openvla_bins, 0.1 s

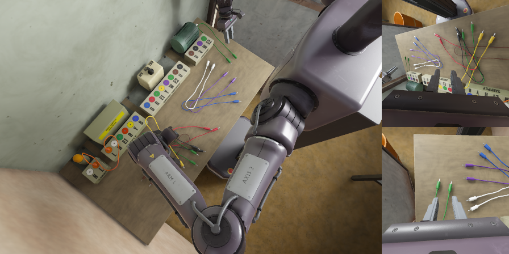R 203 -469 1160, 24 58 78, -58 73 -36, 30. L -71 39 851, 29 -14 95, -68 67 31, 24. Base. Camera 1939, 5 -25 -97

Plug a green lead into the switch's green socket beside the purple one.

133 127 130 130 136 137 69 128 128 128 128 128 128 55 128 128 128
